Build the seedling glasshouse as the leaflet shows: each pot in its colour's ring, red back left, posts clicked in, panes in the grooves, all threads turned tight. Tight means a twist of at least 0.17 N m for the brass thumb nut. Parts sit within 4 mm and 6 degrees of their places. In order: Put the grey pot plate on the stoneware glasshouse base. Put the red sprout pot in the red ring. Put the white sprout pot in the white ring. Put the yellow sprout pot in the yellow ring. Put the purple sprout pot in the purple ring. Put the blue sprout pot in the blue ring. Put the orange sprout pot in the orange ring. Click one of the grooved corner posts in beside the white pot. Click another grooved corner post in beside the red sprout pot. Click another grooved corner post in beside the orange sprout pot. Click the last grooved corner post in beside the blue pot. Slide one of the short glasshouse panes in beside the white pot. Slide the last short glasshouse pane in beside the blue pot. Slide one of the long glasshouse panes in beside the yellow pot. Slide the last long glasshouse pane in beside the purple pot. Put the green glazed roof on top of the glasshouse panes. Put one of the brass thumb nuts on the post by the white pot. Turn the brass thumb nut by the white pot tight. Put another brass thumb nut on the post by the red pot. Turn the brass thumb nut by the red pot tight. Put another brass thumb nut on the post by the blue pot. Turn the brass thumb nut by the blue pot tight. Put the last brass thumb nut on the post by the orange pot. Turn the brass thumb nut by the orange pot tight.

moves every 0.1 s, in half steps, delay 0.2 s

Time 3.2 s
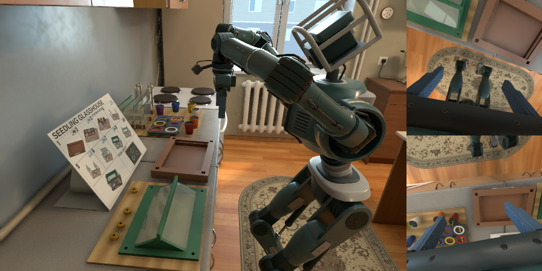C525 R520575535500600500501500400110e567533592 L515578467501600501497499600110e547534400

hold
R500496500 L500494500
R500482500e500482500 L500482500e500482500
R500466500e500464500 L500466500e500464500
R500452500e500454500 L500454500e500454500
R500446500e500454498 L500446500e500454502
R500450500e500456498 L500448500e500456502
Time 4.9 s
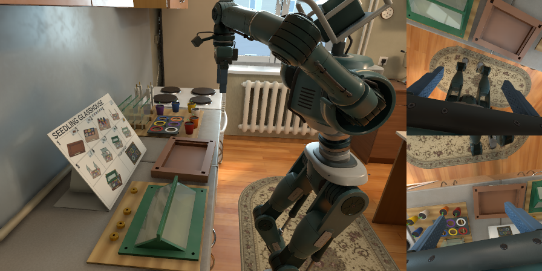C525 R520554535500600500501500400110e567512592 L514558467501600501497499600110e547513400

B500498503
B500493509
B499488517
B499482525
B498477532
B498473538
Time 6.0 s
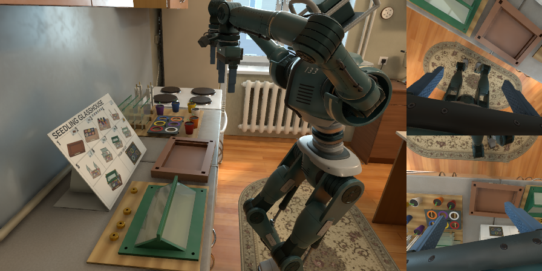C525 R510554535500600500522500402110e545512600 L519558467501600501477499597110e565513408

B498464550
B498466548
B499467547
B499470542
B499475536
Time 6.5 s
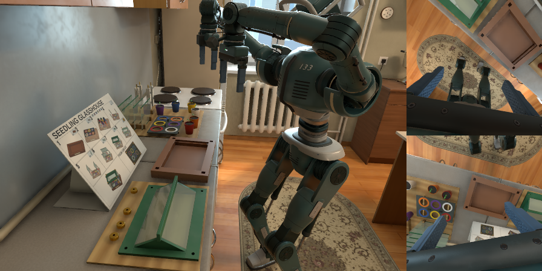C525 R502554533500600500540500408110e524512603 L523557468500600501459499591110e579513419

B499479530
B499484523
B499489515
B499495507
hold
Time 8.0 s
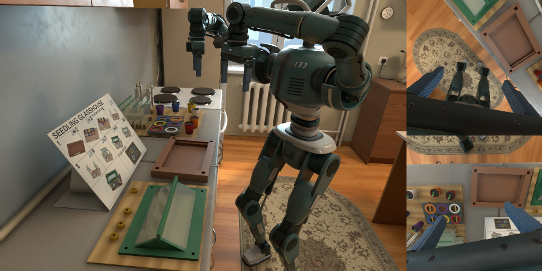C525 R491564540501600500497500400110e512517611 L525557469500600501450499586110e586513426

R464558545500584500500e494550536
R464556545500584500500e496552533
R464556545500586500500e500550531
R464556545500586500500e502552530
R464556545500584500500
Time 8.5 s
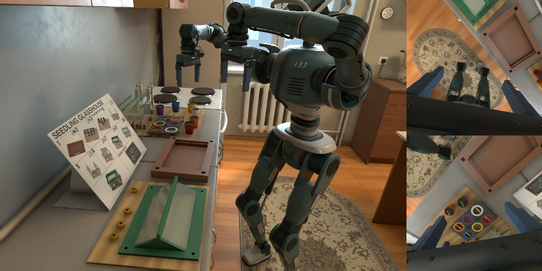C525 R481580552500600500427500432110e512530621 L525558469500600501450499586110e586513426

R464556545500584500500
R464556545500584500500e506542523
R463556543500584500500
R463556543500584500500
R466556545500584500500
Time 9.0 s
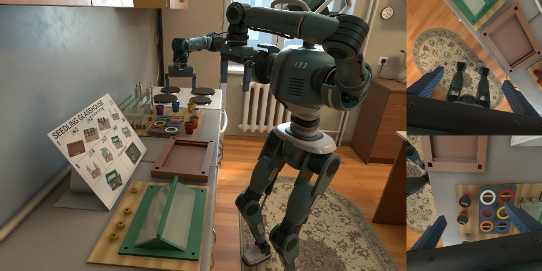C525 R472595565500600500400500504110e513541627 L525557469500600501450499586110e586513426

R466556547500586500500
R464556545500586500500
R461556544500586500500e504530509
R463556543500584500500e503526508
R466558545500584500500e500514502
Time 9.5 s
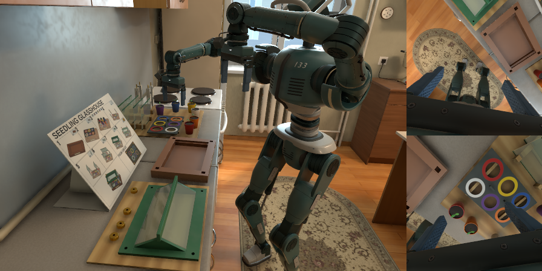C525 R462610577500600500433500574110e514548630 L525557469500600501450499586110e586513426

R465556543500582500500
R465554543500580500500
R472542534500564500500
R482528524500544502500
R490514512500522502500
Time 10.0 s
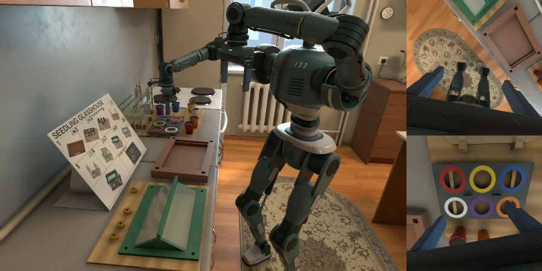C525 R454625588501600500498500600110e513551629 L525557469500600501450499586110e586513426

R497504505500508500500
hold
hold
R501518504
R501538508
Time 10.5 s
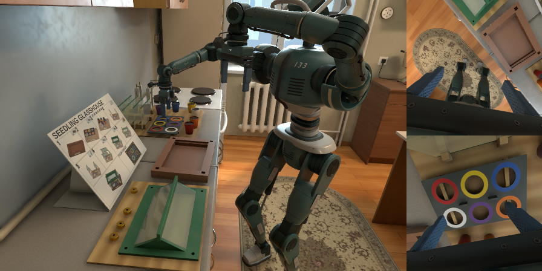C525 R452626590500600500509500600110e513551629 L525557469500600501450499586110e586513426

R502558510
R499566508
R501558506e490518492
R500538502e493516495
R500518500
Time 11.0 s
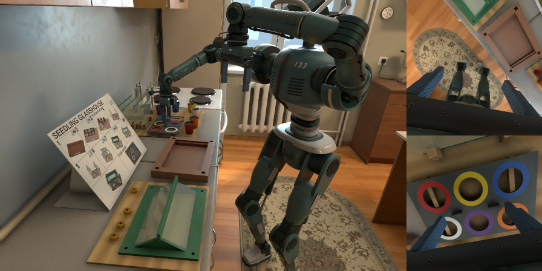C525 R453640592500600500508500600110e511555627 L525558469500600501450499586110e586513426

R498506500
hold
R500500500502500500460
R502500500502500500460
R502500500500500500460
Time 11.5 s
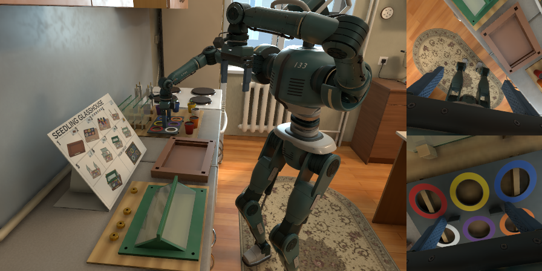C525 R452643592500600501509499600109e511556627 L525557469500600501450499586110e586513426

R500500500500500500460
R500500500500500500490
R500500500500500500490
R500500500500500500490
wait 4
R500484500
R501464496
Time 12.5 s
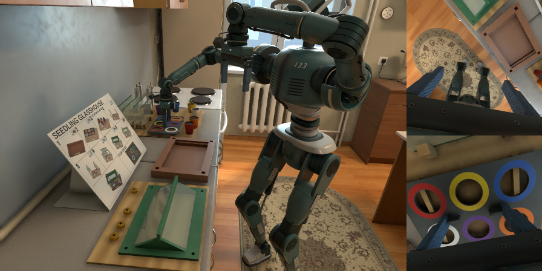C525 R453643592500600501508499600096e511556626 L525557469500600501450499586110e586513426

R506436479
R516420456
R527424428500502500500
R535440406
R539460391500502500500
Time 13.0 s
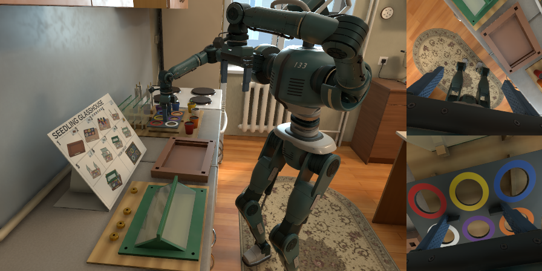C525 R455629585500600501509499600096e512553628 L525557469500600501450499586110e586513426

R542474386
R544486384498502498500e462480446
R544492384498502498500e460476436
R543494382
R542494384500502500500
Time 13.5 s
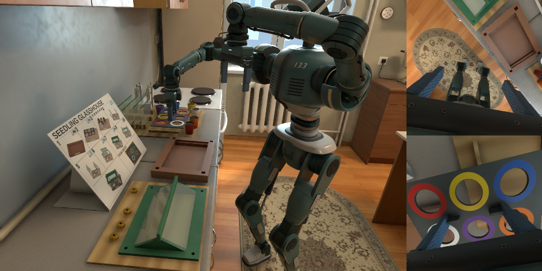C525 R465621556500600501511499599096e503548615 L525557469500600501450499586110e586513426

R543498382
R545502382500502500500
R544510384
R540522389498502500500e479502400
R535542406498502500500e486512405
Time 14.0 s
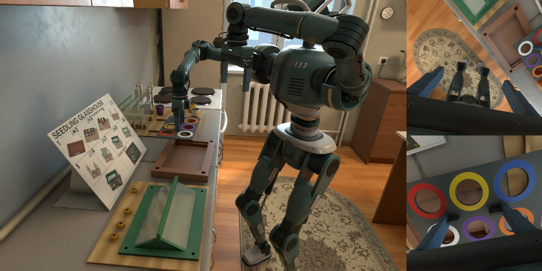C525 R477620524500600501513499599096e494546591 L525557469500600501450499586110e586513426

R527558426
R514556457
R505542483
R502520498
R500506500
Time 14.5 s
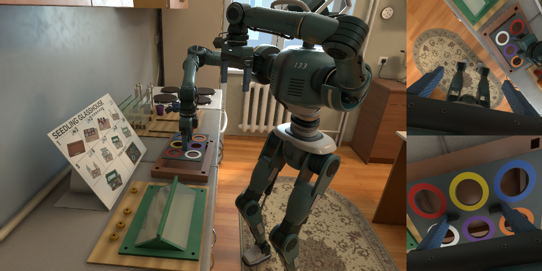C525 R484633505499600501514499599096e492551574 L525557469500600501450499586110e586513426

hold
hold
R498508500
R496516501
R498520500502500498500
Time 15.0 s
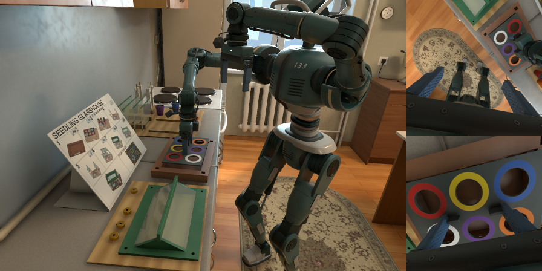C525 R484635504499600500514500599096e492552573 L525557469500600501450499586110e586514426

R498518500
R500514500
R500512500
R500510500
R500508500
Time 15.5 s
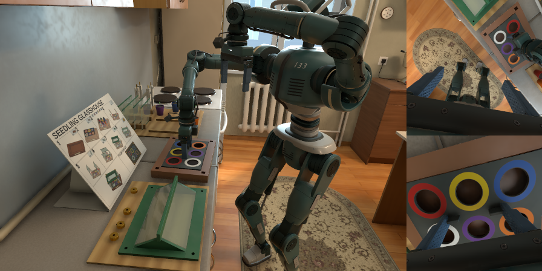C525 R484640505500600501514499599096e492555572 L525557469500600501450499586110e586514426

hold
R500502500500500500500
hold
hold
R500502500500500500514
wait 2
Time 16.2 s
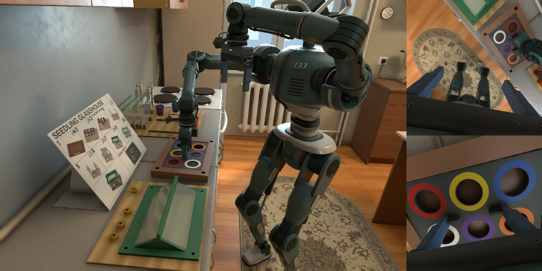C525 R484641505499600501514499599098e492555572 L525557469500600501450499586110e586514426

hold
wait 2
R500492500
R500478500
R500460502
R499442508
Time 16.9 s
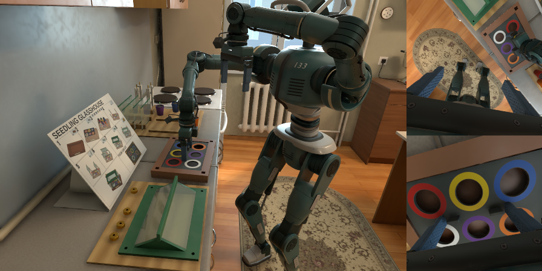C525 R484640505500600501514499599110e492554573 L525557469500600501450499586110e586514426

R500434531
R499434563
R499448594500500498460
R498468612500500498460e523478612
R500488622502500500461
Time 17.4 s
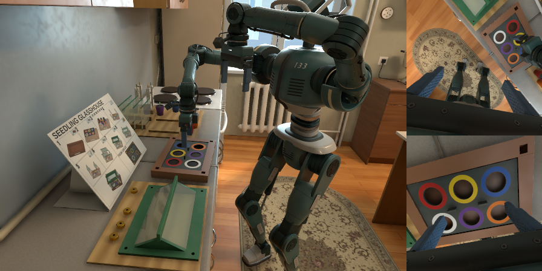C525 R483624514499600501514499599109e493547588 L525558469500600501450499586110e586514426

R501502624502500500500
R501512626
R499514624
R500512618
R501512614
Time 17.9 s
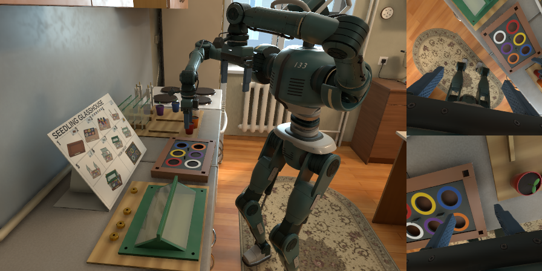C525 R484623546500600500514500599066e505549618 L525558469500600501450499586110e586513426

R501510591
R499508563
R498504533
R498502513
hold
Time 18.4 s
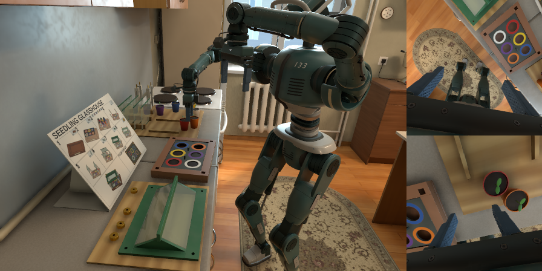C525 R484625570501600501514499599066e519554634 L525557469500600501450499586110e586513426

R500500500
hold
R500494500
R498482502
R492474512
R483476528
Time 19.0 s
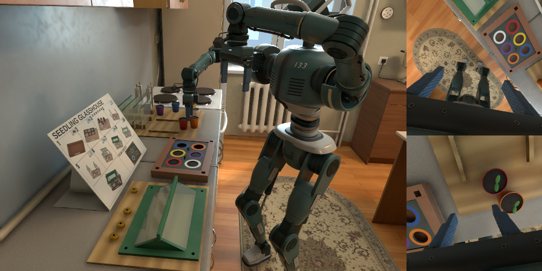C525 R484625571501600501514499599066e519554635 L525557469500600501450499586110e586513426

R472490544
R464512558
R467526555
R477524539
R486514521
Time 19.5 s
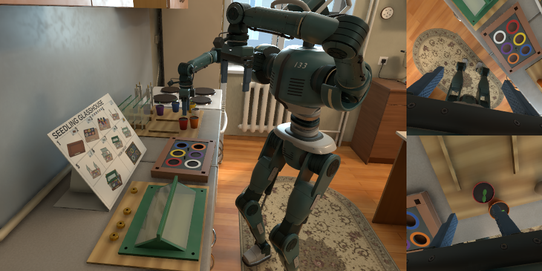C525 R477623581501600501514499599066e524556639 L525557469500600501450499586110e586513426

hold
hold
hold
hold
R500514498
R502528498
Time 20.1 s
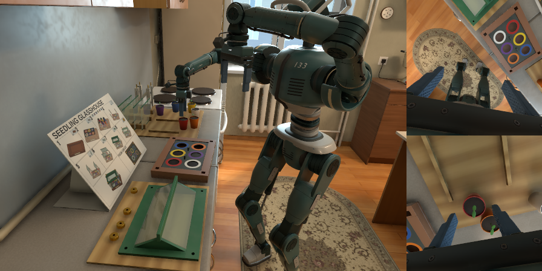C525 R475625585501600501514499599066e524556639 L525557469500600501450499586110e586513426

R502544500
R502552500498500502500
R502544500
R502530500
R500514500
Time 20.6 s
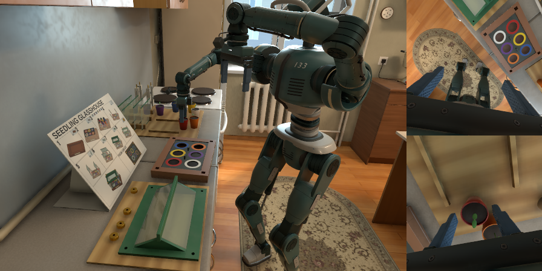C525 R475636585500600501514499599066e523557638 L525557469500600501450499586110e586513426

hold
R500500500
R500500500500500500479
hold
hold
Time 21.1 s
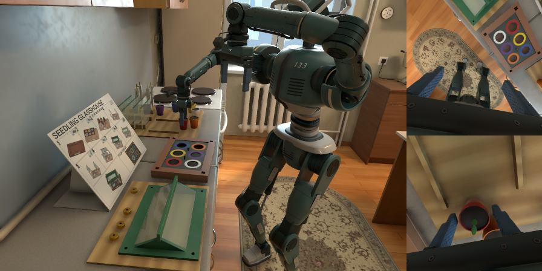C525 R475638585500600501514499599060e522557637 L525557469500600501450499586110e586513426

hold
hold
hold
R500484498
R501464492
R500442467e488486492
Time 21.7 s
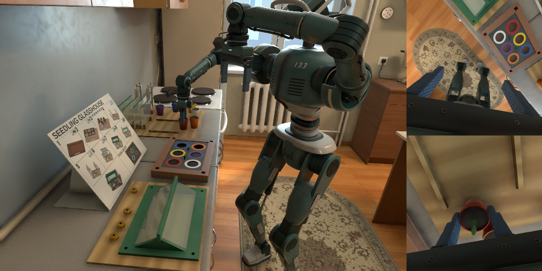C525 R475637585500600501514499599050e522557638 L525557469500600501450499586110e586513426

R497428440e469476477 Le500496500
R495434409e447470453
R496450389e433466433
R496466381e427462416
R495476377
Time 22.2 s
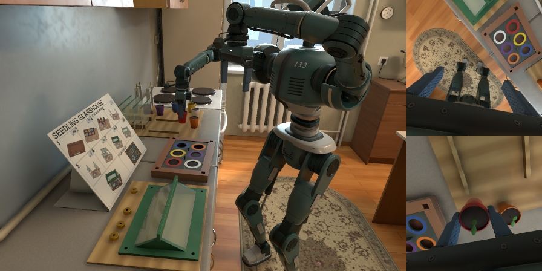C525 R474621567500600501514499599050e513551629 L525558469500600501450499586110e586513426

R495484375
R497488372
R497490372
R495490373
R495492375
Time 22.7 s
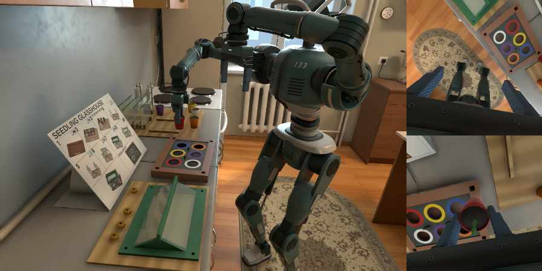C525 R473617533500600501514499599050e497544601 L525557469500600501450499586110e586513426

R495494375500500500500
R495504375e492500377
R496516379
R495536395
R497554417498500500500
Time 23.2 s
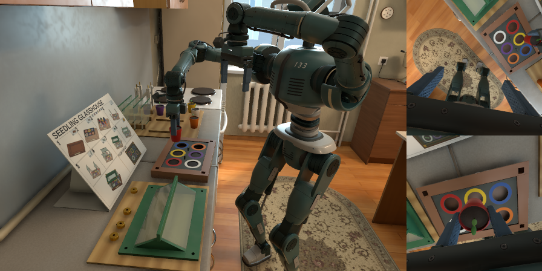C525 R472617499500600502514498599050e493545568 L525557469500600501450499586110e586513426

R497554450
R496542480
R496524499
hold
hold
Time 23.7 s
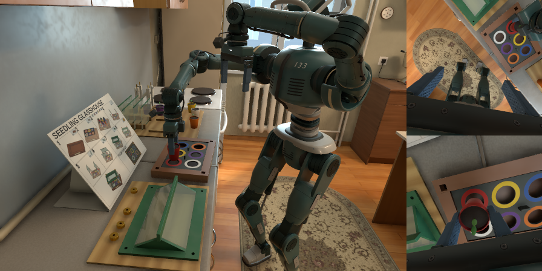C525 R471628487500600501514499599050e494553555 L525557469500600501450499586110e586513426

hold
R498510502
R499524504
R500532502
R500532500
R500526500
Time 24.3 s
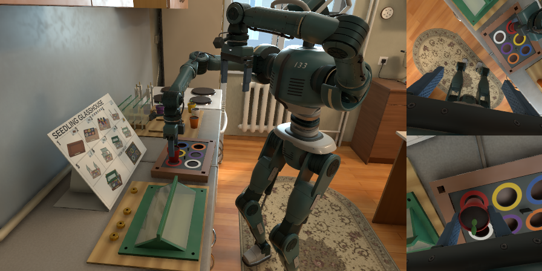C525 R471632488500600501514499599050e494555555 L525557469500600501450499586110e586513426

R500518502
hold
R500502500500500500513
hold
hold
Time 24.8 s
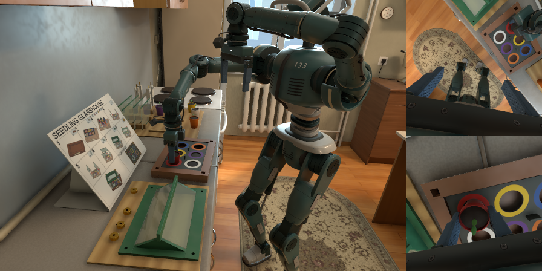C525 R471637488499600501514499599050e495557554 L525557469500600501450499586110e586513426

hold
hold
hold
R500480500
R499458506
R502424522
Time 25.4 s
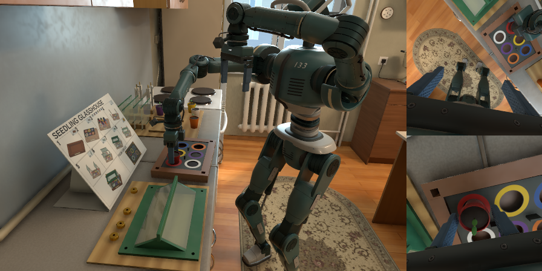C525 R471637488500600501514499599063e495556554 L525557469500600501450499586110e586513426

R506404544
R510406575
R514430607
R517462627
R519486635502500498503e514482632
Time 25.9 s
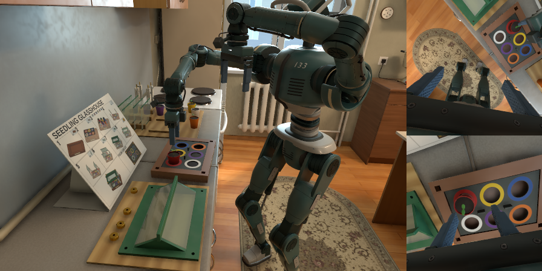C525 R473616500499600501514500599063e493544574 L525557469500600501450499586110e586513426

R519504637
R520514639
R519518637
R520518639
R519518637
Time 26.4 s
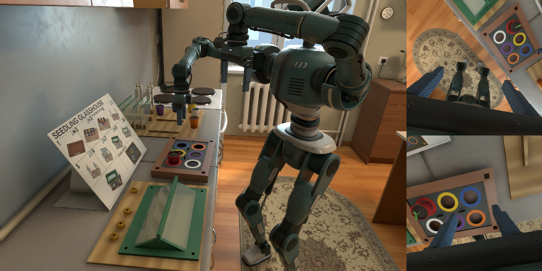C525 R478614535500600500514500599066e500544608 L525558469500600501450499586110e586513426

R519518637
R517516635
R519516635
R519518637
R517516637e614554564
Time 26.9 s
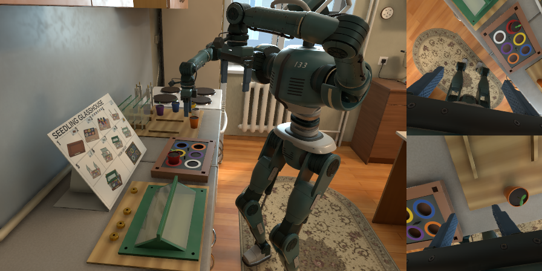C525 R483619571501600500514500599066e523555638 L525557469500600501450499586110e586513426

R517516637502500502500
R517518633
R517518633
R516514621e582526515
R513510591e554520506
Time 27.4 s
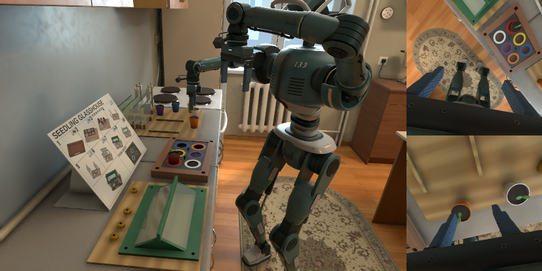C525 R488623607500600500514500599066e552567650 L525557469500600501450499586110e586513426

R507506560
R501502528
hold
hold
hold
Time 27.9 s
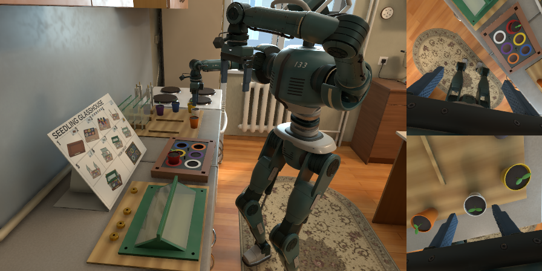C525 R491625625501600501514499599066e560570652 L525557469500600501450499586110e586513426

hold
R500514500
R500530500
R502544500
R502552500e498506498
R500546500
